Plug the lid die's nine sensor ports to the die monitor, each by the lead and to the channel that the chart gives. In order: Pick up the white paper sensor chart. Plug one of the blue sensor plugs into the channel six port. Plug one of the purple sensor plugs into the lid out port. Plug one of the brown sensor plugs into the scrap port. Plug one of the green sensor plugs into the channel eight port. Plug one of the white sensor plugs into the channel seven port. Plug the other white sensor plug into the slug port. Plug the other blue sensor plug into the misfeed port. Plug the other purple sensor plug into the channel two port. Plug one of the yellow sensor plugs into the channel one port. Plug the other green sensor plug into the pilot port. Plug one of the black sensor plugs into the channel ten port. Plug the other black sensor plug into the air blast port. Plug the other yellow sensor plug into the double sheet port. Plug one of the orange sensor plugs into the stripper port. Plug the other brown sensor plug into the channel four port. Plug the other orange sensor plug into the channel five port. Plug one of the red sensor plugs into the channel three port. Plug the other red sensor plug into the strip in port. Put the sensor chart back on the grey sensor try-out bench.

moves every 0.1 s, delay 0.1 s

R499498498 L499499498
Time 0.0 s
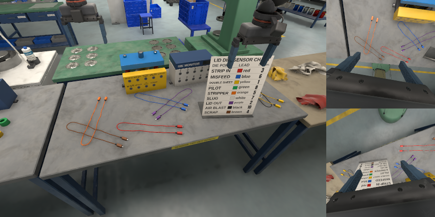C545 R570568367500600500401500488110e660477284 L427563403500600500599500512110e341520311 E493545

hold
R500498498
R502499498500501500500
R503498498
R505498498501502500500
R506498498501502500500
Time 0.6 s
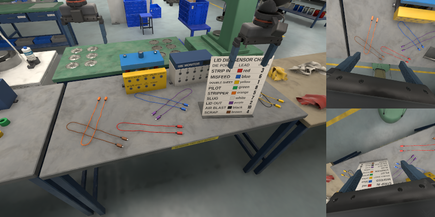C545 R571568367500600500401500489110e661478283 L427563403500600500599500512110e341520311 E493545

R508498498501503500500
R510498498501503500500
R511498497501504500500e501501499
R512498497501504501500e501501498
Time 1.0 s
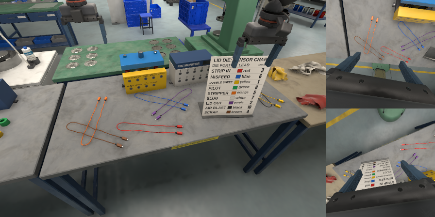C545 R575567367499600501400500492110e664480280 L427563403500600500599500512110e341520311 E493545

R513498497501505501500
R514498497501505501500
R515499496500506500500
R516499496500506500500
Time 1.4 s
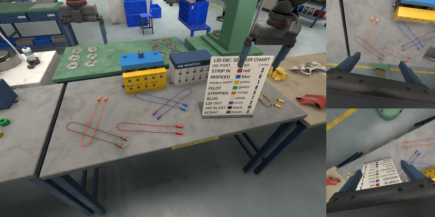C545 R580568366498600502400498499110e667482275 L427563403500600500599500512110e340520311 E493545

R517500495501506501500e506507493
R517501494501506501500e507508492
R518502494501507501500e508510492
R518502494501507501500e508511493
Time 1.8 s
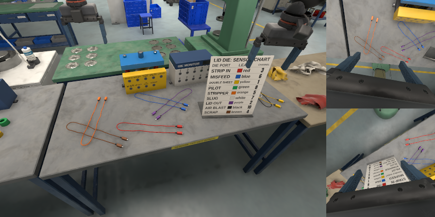C545 R587568365497600503400497508110e672487269 L427563403500600500599500512110e340520311 E493545

R517503494501507502500e509513493
R516504494500507502500
R516505494500507502500
R516506493500507502500
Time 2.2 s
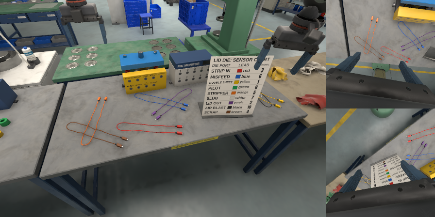C545 R595570363494600504402494518110e677494263 L427563404500600500599500512110e340520311 E493545

R515508493500507503500
R513509493500507503500
R512510493500507503500e510522495
R510510493500507502500e510524497
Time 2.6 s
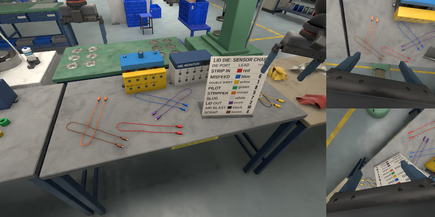C545 R601574361490599505404489527110e682503257 L427563404500600500599500512110e340520311 E493545

R509511493500507503500e509526498
R507513494500507503500e509527499
R504513494499506503500e508529503
R501514494499505503500e508533505
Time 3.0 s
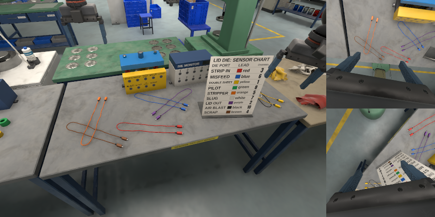C545 R605580359486599506408485537110e686514253 L427563404500600500599500512110e340520311 E493545

R499515495499505504500e508538506
R497515496499505504500e508539507
R494516497499505504500e507545512
R491516498499504503500e506546515
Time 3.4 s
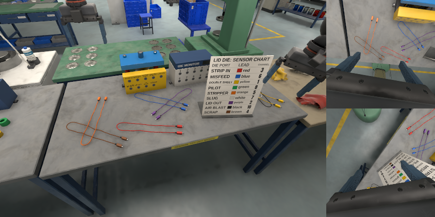C545 R605586358481598506412481544110e689524252 L427563404500600500599500512110e340520311 E493545

R488516499499503503500e504549519
R486515500499503503500e503550520
R484514501499503503500e502549521
R481514501499502503500e500546524
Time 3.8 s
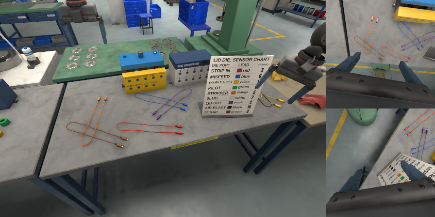C545 R601593358477597505416478549110e691538255 L427563404500600500599500512110e340520311 E493545

R478513502499502503500
R476512502499501502500
R475511502499501502500e494538530
R473510503499500502500e492535532
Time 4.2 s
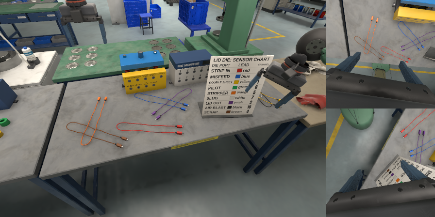C545 R592599360473596504418475552110e691551262 L427563404500600500599500512110e340520311 E493545

R471508503e490530534
R470507503499499500500e489528536
R469505503e488526536
R468504503500499500500e486524536
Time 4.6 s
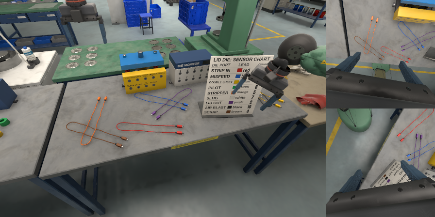C545 R581603361472596503418475552110e688561273 L427562404500600500599500512110e340520311 E493545

R468504503500499500500e485520536
R468502503500498499500e484515538
R468501502e483511538
R469499501501498498500e482509537 L499498499
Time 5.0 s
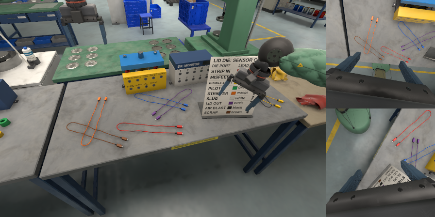C545 R568606363473596502417475550110e683569286 L427563403500600500599500512110e340520311 E493545

R468499501501498498500e482506537
R469498501501498498500e480504537
R469498500502498497500e481502536
R470496500502498496500e479500537
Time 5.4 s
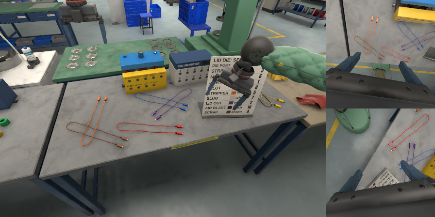C545 R556606364475597502415477548110e677570299 L427563403500600500599500512110e340520311 E493545

R472496499502498496500e479496535
R474495499502498496500e481494532
R475495499503498496500e480492531
R476495499503498496500e480490530
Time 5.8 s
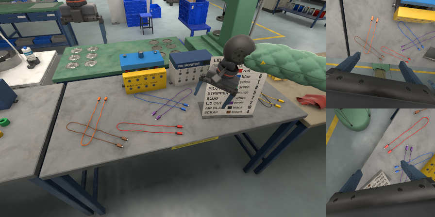C545 R545605365481598504413481545110e670568312 L427563403500600500599500512110e340519311 E493545

R477495499503498496500e477489530
R478495498503498495500e478489529
R480495498504498495500e480486526
R482495498504498495500e481485524
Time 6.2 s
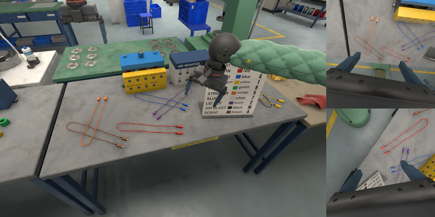C545 R536604365487599507410485542110e662563323 L427563403500600500599500512110e341519311 E493545

R484494499503499495500e480484523
R485494498503499495500e479484522
R486494498504499495500e481484520
R487496498504499496500e482485518 Le504503505
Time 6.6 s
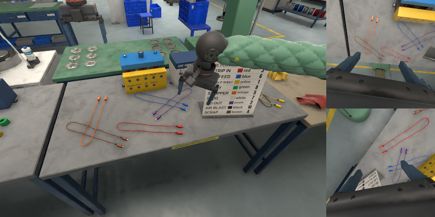C545 R529602365494599512409489539110e655555331 L427563403500600500599500512110e341519310 E493545

R489496499504499496500e482485516
R490494499504499496500e482485515
R491494499504500496500e483485514
R492495499503500496500e484485513
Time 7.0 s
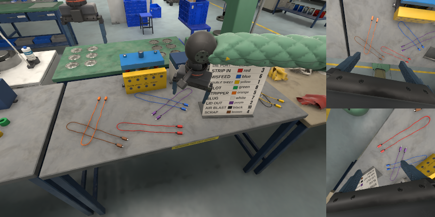C545 R525601365500598518408493538110e649548337 L427563403500600500599500512110e341519310 E493545

R494496499503500496500e486486511
R494495499503499497500e488487509
R495497498503499497500e489489508
R496496499503500497500e488489508
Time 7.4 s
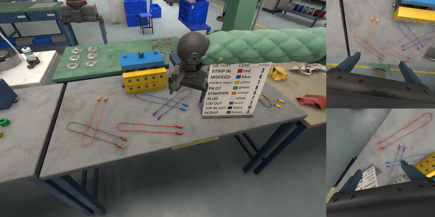C545 R522600365505597522407496537110e645541341 L427563403500600500599500512110e341519310 E493545

R497496499503500497500e490491507
R497496499502500498500e491493506
R497496499502500498500e491494506
Re493495504
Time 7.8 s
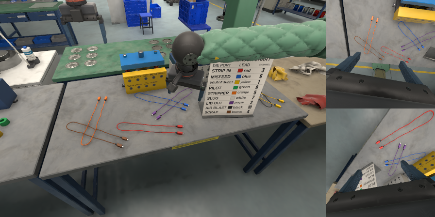C545 R520598365508596525407498537110e641536343 L427562403500600500599500512110e341519310 E493545

R499498499501500498500
hold
R499498499501500499500
hold
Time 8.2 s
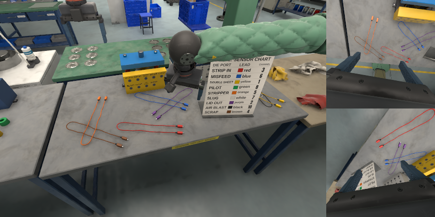C545 R520597365511596527407500537110e639533344 L427562403500600500599500512110e341519310 E493545

hold
R500498499
hold
hold
R500497498
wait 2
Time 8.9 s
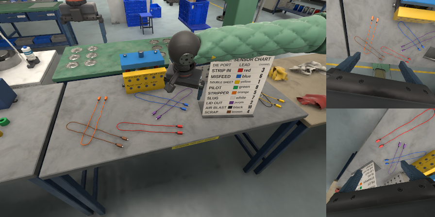C545 R520597365511596527407500537110e639533344 L427562403500600500599500512110e341519310 E493545

hold
hold
B500497500
B501491500
B502484500
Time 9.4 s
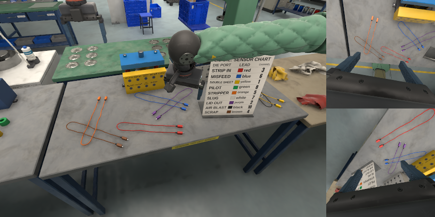C545 R520597365511596527407500537110e639533344 L427562403500600500599500512110e341519310 E493545

B503478500
B504472500
B504467500
B505461500
